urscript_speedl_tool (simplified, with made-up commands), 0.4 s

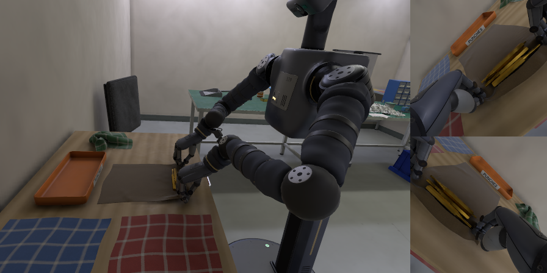R -44 465 873, -6 100 -2, -94 -7 -32, 0, tips 15 50 119, 24 52 124, 4 50 124, -12 49 122, -28 51 109. L -15 463 669, -6 100 0, 100 6 -2, 0, tips 14 -45 123, 23 -53 126, 4 -44 122, -12 -47 122, -28 -49 109. Base. Camera 1279, 3 36 93, 100 -9 0

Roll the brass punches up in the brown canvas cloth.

right: speedl(in_tool([0.000, 0.000, -0.006, 0.02, 0.01, 0.00]), a=5)
right: rq_move(255)
right: set_thumb([0.000, 0.000, 0.000])
right: set_index([0.000, -0.003, 0.000])
right: set_middle([0.000, 0.000, 0.000])
right: set_ring([0.000, -0.002, 0.000])
right: set_little([0.000, -0.003, 0.000])
left: speedl(in_tool([0.000, -0.001, -0.007, -0.02, 0.00, 0.00]), a=5)
left: rq_move(255)
left: set_thumb([-0.003, 0.002, 0.003])
left: set_index([0.000, 0.000, 0.000])
left: set_middle([0.000, 0.000, 0.000])
left: set_ring([0.000, 0.000, 0.000])
left: set_little([0.000, 0.000, 0.000])
set_base([0.000, 0.000, 0.000])
